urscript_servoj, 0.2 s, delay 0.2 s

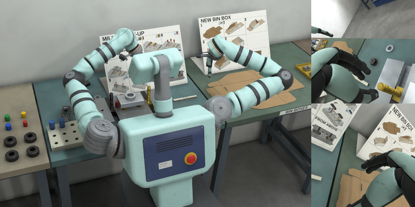R joints 150 115 -99 136 -133 116 -146, 426 -356 200, 0 0 -100, 90 -44 0, 79, tips 13 -7 104, 20 85 105, 6 85 105. L joints 111 34 -53 82 151 -102 -9, 471 -71 188, 0 0 -100, 47 88 0, 26, tips 12 -20 104, 20 -58 105, 5 -59 105. Torso joints 115. Base. Camera -892 449 1135, 74 -31 -60, -36 -93 4
servoj([2.6155, 2.0130, -1.7329, 2.3650, -2.3157, 2.0163, -2.5544]) # right
rq_move(4) # right
set_thumb([0.013, -0.007, 0.104]) # right
set_index([0.020, 0.085, 0.105]) # right
set_middle([0.006, 0.085, 0.105]) # right
servoj([1.9402, 0.5886, -0.9318, 1.4241, 2.6323, -1.7741, -0.1593]) # left
rq_move(172) # left
set_thumb([0.012, -0.020, 0.104]) # left
set_index([0.020, -0.058, 0.105]) # left
set_middle([0.005, -0.059, 0.105]) # left
set_torso([0.115])
set_base([0.000, 0.000, 0.0000])

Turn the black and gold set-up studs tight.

servoj([2.5790, 1.8351, -1.7088, 2.3841, -2.0176, 1.6166, -2.5538]) # right
rq_move(125) # right
set_thumb([0.013, 0.014, 0.104]) # right
set_index([0.020, 0.064, 0.105]) # right
set_middle([0.005, 0.065, 0.105]) # right
servoj([1.9438, 0.8114, -0.9780, 1.7208, 2.3575, -1.4937, 0.2597]) # left
set_base([0.000, 0.000, -0.0003])
